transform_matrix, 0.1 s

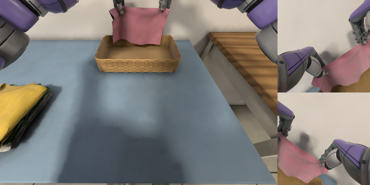R 767 -101 201, 27 6 -96, 96 5 28, 0, tips 16 37 125, 22 49 125, 2 47 124, -12 47 122. L 768 70 189, 26 -12 -96, -96 11 -27, 1, tips 14 -34 125, 17 -50 125, 3 -49 126, -13 -47 121. Base. Head 0 52. Camera 206 0 325, 62 0 -79, 0 -100 0
right matrix: -0.063 0.960 0.272 0.767 0.997 0.047 0.062 -0.101 0.047 0.276 -0.960 0.201; gripper: 0.000; thumb: 0.016 0.037 0.125; index: 0.022 0.049 0.125; middle: 0.002 0.047 0.124; ring: -0.012 0.047 0.122
left matrix: -0.134 -0.956 0.261 0.768 -0.987 0.106 -0.117 0.070 0.085 -0.273 -0.958 0.189; gripper: 0.001; thumb: 0.014 -0.034 0.125; index: 0.017 -0.050 0.125; middle: 0.003 -0.049 0.126; ring: -0.013 -0.047 0.121
base: 0.000 0.000 0.000
head: -0.001 0.907

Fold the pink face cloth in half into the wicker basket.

right matrix: -0.063 0.960 0.272 0.767 0.997 0.047 0.062 -0.100 0.046 0.275 -0.960 0.190; thumb: 0.020 0.075 0.106; index: 0.018 0.027 0.114; middle: 0.005 0.039 0.119; ring: -0.012 0.048 0.122
left matrix: -0.135 -0.954 0.269 0.768 -0.987 0.104 -0.126 0.070 0.092 -0.282 -0.955 0.178; gripper: 0.000; thumb: 0.017 -0.059 0.116; index: 0.019 -0.036 0.120; middle: 0.004 -0.041 0.122
